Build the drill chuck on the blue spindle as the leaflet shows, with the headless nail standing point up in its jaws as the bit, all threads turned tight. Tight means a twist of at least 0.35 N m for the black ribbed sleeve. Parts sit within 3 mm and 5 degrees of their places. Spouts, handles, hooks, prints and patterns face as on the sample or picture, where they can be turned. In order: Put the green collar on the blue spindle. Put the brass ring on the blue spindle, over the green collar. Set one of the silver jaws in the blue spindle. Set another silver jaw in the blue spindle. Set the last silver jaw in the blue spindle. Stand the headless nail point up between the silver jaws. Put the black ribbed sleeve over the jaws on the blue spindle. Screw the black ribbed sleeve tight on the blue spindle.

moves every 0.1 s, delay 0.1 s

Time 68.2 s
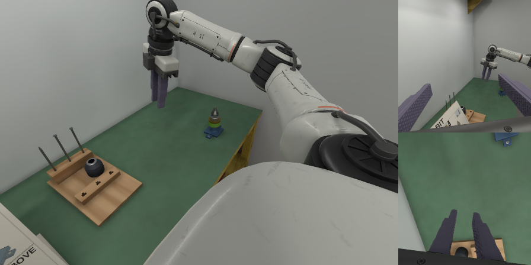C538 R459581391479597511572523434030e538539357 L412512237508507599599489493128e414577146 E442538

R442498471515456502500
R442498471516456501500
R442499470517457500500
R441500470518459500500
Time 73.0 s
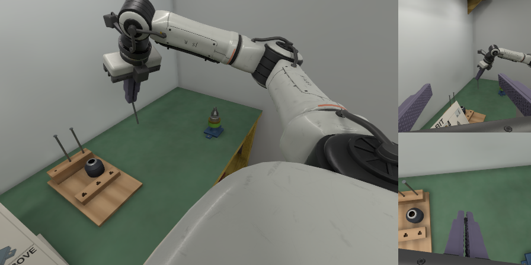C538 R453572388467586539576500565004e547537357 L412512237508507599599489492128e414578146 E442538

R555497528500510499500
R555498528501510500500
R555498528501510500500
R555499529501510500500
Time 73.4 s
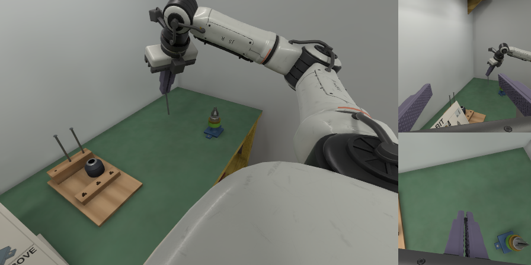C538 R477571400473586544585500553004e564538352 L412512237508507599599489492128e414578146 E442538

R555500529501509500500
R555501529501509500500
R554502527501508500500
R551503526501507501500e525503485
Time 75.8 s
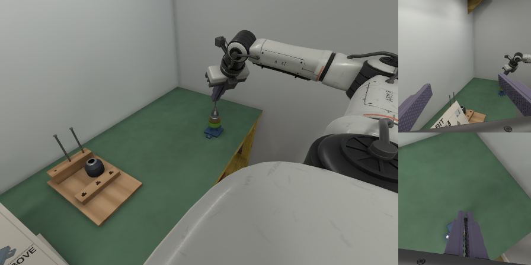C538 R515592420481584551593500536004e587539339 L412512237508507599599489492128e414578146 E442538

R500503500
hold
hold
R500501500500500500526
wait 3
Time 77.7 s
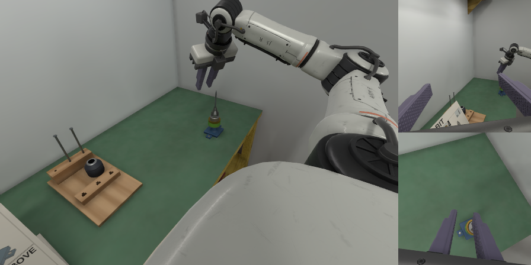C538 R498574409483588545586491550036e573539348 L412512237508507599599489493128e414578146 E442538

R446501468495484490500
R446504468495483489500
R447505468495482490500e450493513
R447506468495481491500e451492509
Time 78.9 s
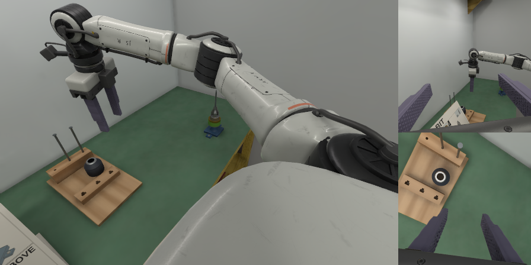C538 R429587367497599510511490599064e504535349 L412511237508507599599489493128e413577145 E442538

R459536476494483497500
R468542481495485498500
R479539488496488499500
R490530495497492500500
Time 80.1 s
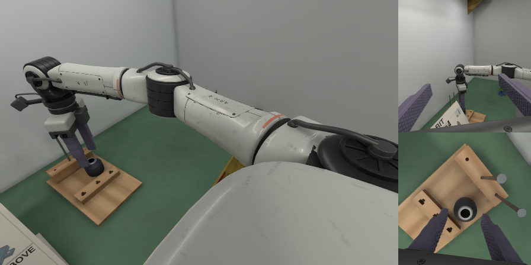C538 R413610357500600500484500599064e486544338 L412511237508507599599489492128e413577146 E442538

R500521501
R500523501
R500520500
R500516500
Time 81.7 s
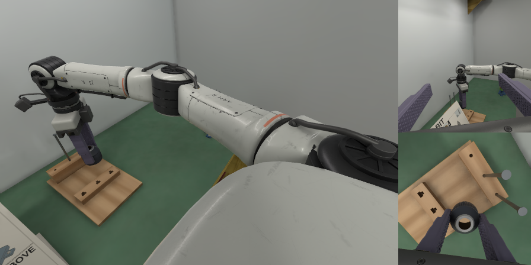C538 R417603360500600501468499595051e491541342 L412511237508507599599489492128e413577146 E442538

R535455519499480500500
R541460522499479499500
R545466525500477499500
R547471526500477499500
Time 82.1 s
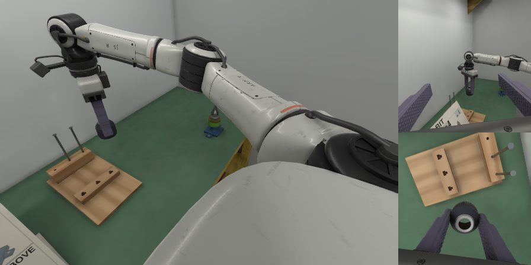C538 R435585370499600501439499579051e506534350 L412511237508507599599489492128e413577146 E442538

R549476527500476499500
R550479528500476499500
R550482529499476500500
R551485529499475500500
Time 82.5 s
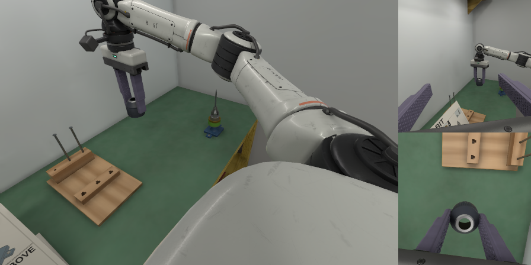C538 R456576383499600500414499552051e523531356 L412511237508507599599489492128e413577146 E442538

R552487530500475499500
R553489530501476499500
R553491530501476499500
R553493530500477500500
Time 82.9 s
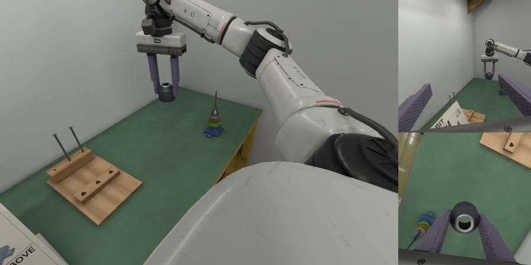C538 R480571396499600500401499517051e538531357 L412511237508507599599489492128e413577146 E442538

R553495530500478500500
R553497530500478499500
R552499529501480499500
R549501527501483499500
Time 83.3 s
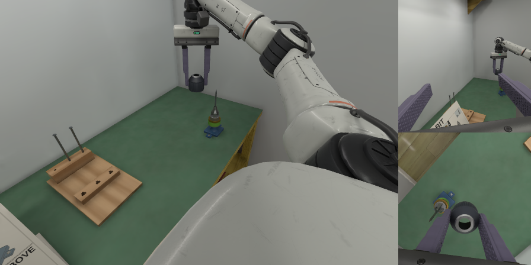C538 R503569409499600499401499485051e547531356 L412511237508507599599489492128e413577145 E442538

R540504523501486499500
R526507516500491499500
R513507508500495499500
R504504503501498500500
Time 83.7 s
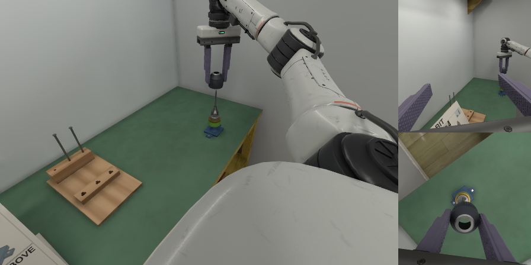C538 R516572417500600499404500471051e550531356 L412511237508507599599489492128e413577145 E442538

hold
hold
hold
R499508501e504498500 Le505500500
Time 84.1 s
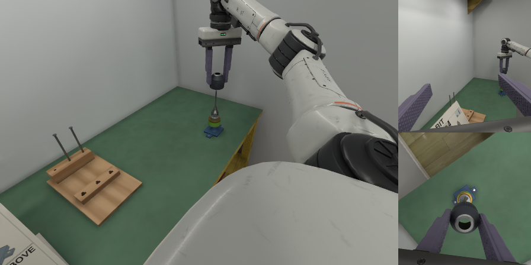C538 R516572417500600500405500470051e551531356 L412511237508507599599489492128e413577145 E442538

R499519502
R500531501
R500539500
R499541500
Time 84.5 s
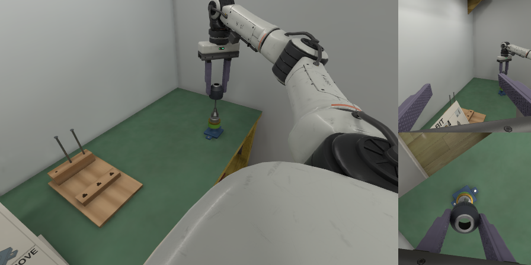C538 R516587417500600500405500470051e555536355 L412513237508507599599489493128e414579145 E442538

R500542500
R500537500
R500531500
R500521500
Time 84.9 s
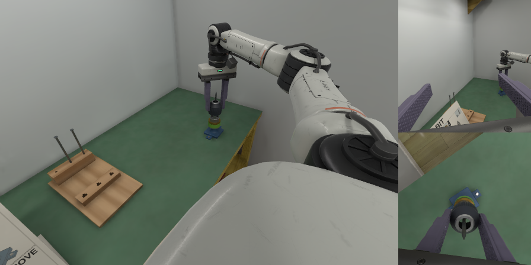C538 R516604417500600500405500470051e557541355 L412513237508507599599489492128e414579145 E442538

R500513500
R500510500
R500509500
R500505500
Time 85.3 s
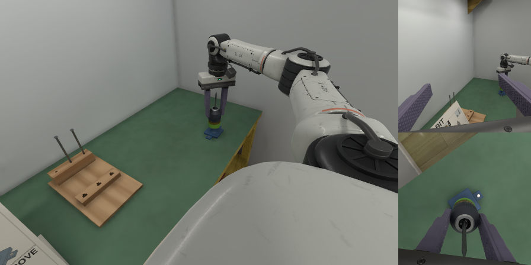C538 R516609417500600500404500470051e557542355 L412513237508507599599489492128e414579146 E442538

hold
hold
R500502500500514500500
R500502500500529500500
R500502500500541500500
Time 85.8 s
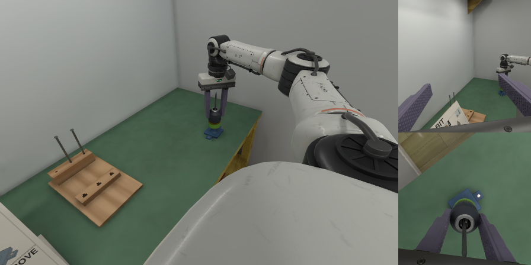C538 R516609417500600500401500484051e557542355 L412513237508507599599489492128e414579146 E442538

R499502500500548500500
R499502500500551500500
R499501500500552500500
R499501500500552500500
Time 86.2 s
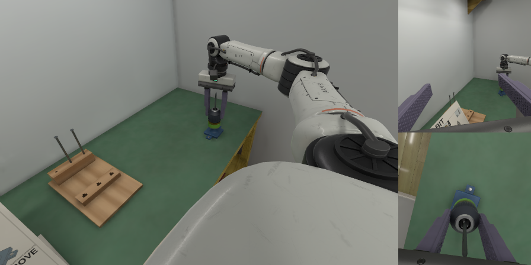C538 R516609417500600500415500553051e557542355 L412513237508507599599489492128e414579146 E442538

R499501500500552500500
R499501501500552500500
R499501501500552500500e500497501
R499501501500553500500
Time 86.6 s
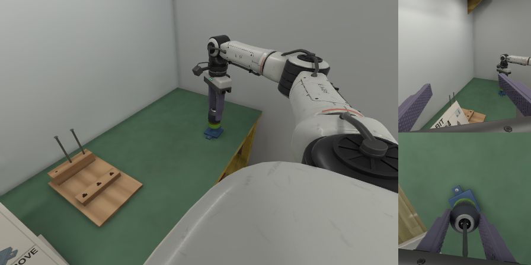C538 R516609417500600500477500597051e557542355 L412513237508507599599489492128e414579146 E442538

R499501501500553500500
R499501501500552500500
R499501501500552500500
R499501501500552500500
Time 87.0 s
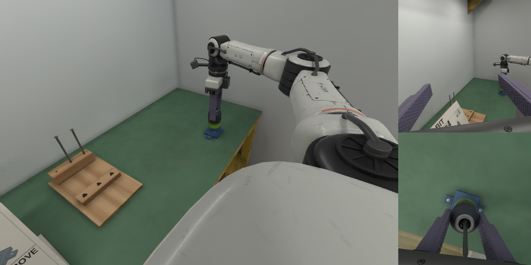C538 R516609417500600500553500585051e557542355 L412513237508507599599489492128e414579146 E442538

R499501502500552500500
R499501502500552500500
R499501502500552500500
R499501502500552500500
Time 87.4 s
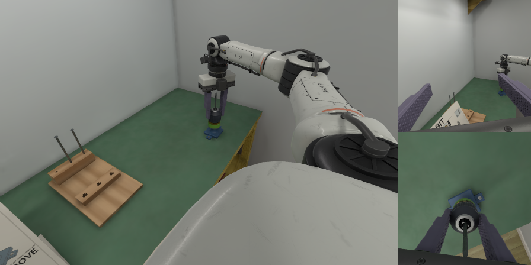C538 R516609417500600500597500522051e557542355 L412513237508507599599489492128e414579146 E442538

R499501502500552500500
R500501502500552500500
R500501502500553500500e499497501
R500501502500553500500
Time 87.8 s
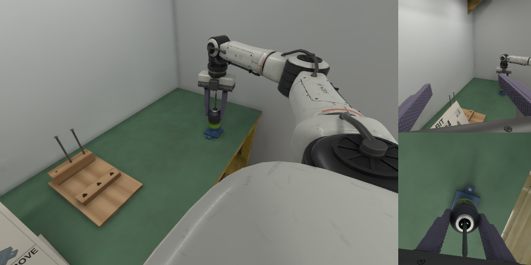C538 R516609417500600500585500447051e557542355 L412513237508507599599489492128e414579146 E442538

R500501502500552500500
R500501502500552500500
R500501501500552500500
R500501501500552500500
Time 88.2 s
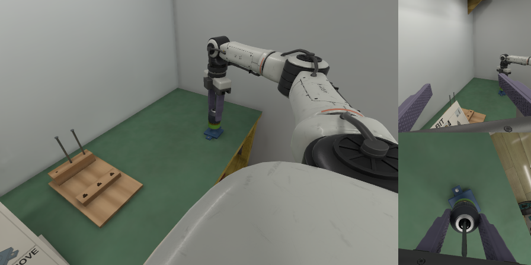C538 R516610417500600500522500403051e557543355 L412513237508507599599489492128e415579146 E442538

R500501501500551500512
R500501501500543500500
R500501501500533500500
R500501501500519500500
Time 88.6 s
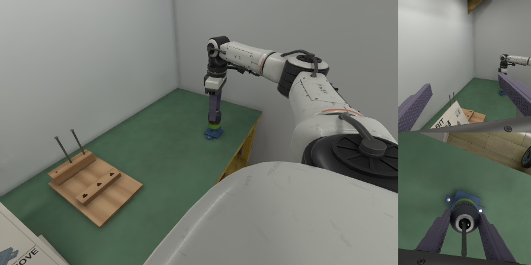C538 R516610417500600500455500411055e557543355 L412513237508507599599489492128e415579146 E442538

R500500500500504500500
R500499500500487500500
R500499500500472500500
R500500500500460500500
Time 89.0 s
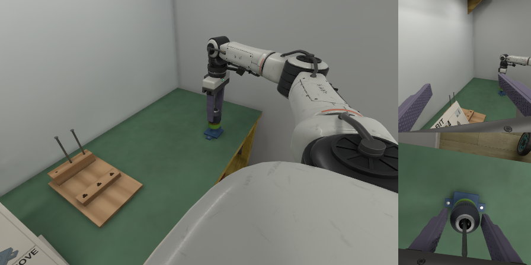C538 R516610417500600500458500409063e557543355 L412513237508507599599489492128e415579146 E442538

R500500500500453500500
R500500500500450500500
R500500500500449500500e501497501
R500500500500449500500
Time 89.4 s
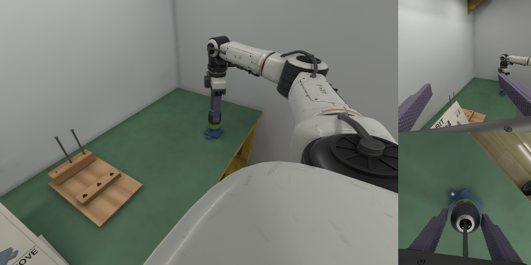C538 R516610417500600500528500404063e557543355 L412513237508507599599489492128e414579146 E442538

R500500500500449500500
R500500500500449500500
R500500500500450500500
R500500500500450500500
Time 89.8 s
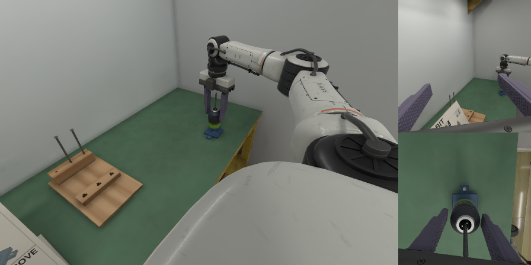C538 R516609417500600500587500451063e557542355 L412513237508507599599489492128e414579146 E442538

R500500500500449500500
R500500500500449500500
R500500500500449500500
R500500500500449500500
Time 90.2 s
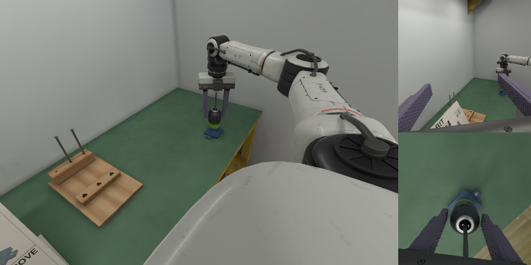C538 R516609417500600500597500525063e557542355 L412513237508507599599489492128e414579146 E442538

R500500500500450500500
R500500500500450500500
R501500500500449500500
R501500500500449500500e502497500
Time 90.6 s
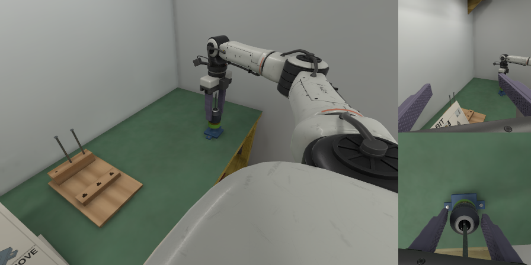C538 R515609417500600500552500586063e557543355 L412513237508507599599489492128e414579146 E442538

R500500500500449500500
R499500500500449500500
R499501500500451500460
R500500500500458500460
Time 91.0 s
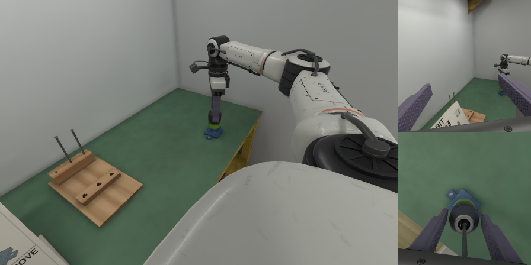C538 R516609417500600500477500597063e557542355 L412513237508507599599489492128e415579146 E442538

R500500500500468500460
R500500500499482500500
hold
R499500501500499500460
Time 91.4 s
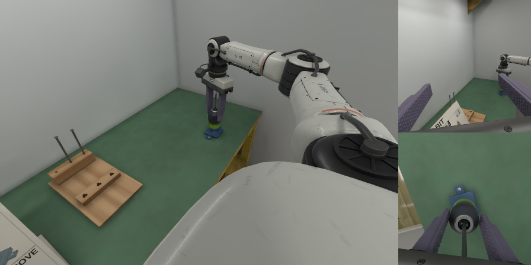C538 R516610417500600500441500581051e557542355 L412513237508507599599489492128e414579146 E442538

R499500501500500500490
R500500501500500500490
R499500501500501500490
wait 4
R499500501500514500500
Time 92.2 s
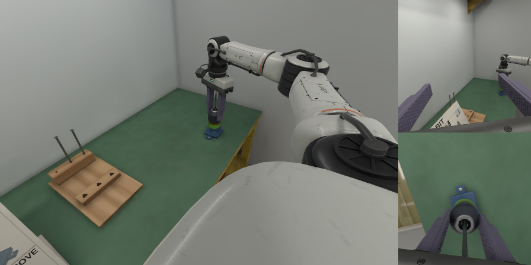C538 R516610417500600500441500581051e557542355 L412513237508507599599489492128e414579146 E442538

R499500501500529500500
R499500501500541500500
R499500501500548500500
R499500501500551500500
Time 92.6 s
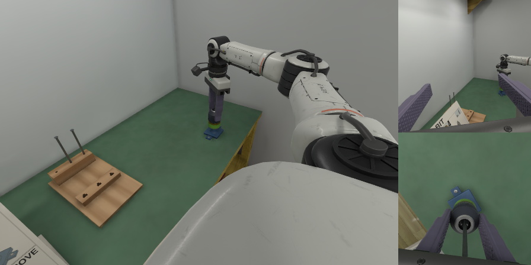C538 R516610417500600500484500599051e557543355 L412513237508507599599489492128e414579146 E442538

R499500501500552500500
R499500501500552500500e500497501
R499500501500552500500
R499500501500552500500
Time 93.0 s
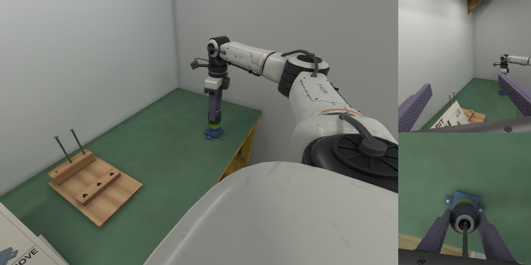C538 R516610417500600500557500582051e557542355 L412513237508507599599489492128e414579146 E442538

R499500501500552500500
R499500501500552500500
R499500501500552500500
R500500501500552500500
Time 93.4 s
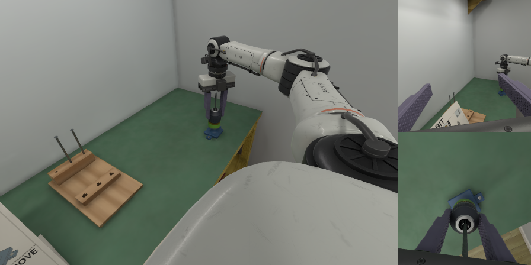C538 R516610417500600500598500519051e557542355 L412513237508507599599489492128e414579146 E442538

R500500501500552500500
R499500501500552500500
R499500501500552500500
R499500501500551500500
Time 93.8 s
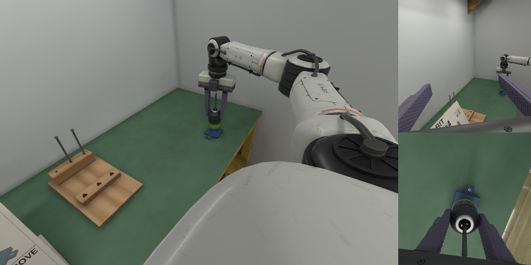C538 R516610417500600500583500445051e557543355 L412513237508507599599489492128e414579146 E442538

R500500501500551500500
R500500501500551500500e498497501 Le500500499
R500500501500551500500
R499500501500551500500
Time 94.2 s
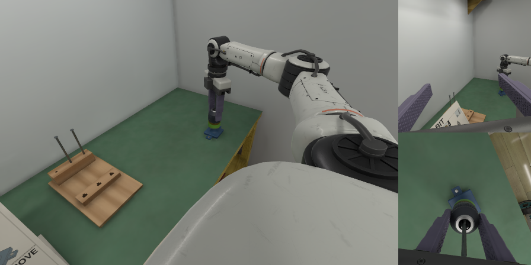C538 R516609417500600500521500402051e557542355 L412513237508507599599489492128e414579145 E442538

R499500501500550500512
R499500501500543500500
R500500501500533500500
R500500501500518500500
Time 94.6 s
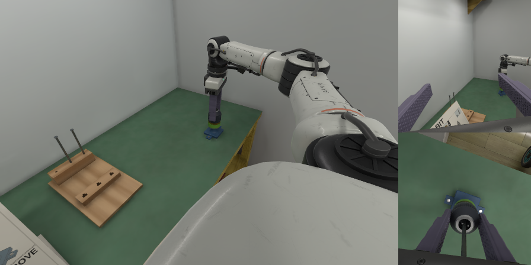C538 R516610417500600500454500411053e557542355 L412513237508507599599489492128e414579145 E442538

R500500500499503500500
R500500499500487500500
R500500500500472500500
R501500500500460500500
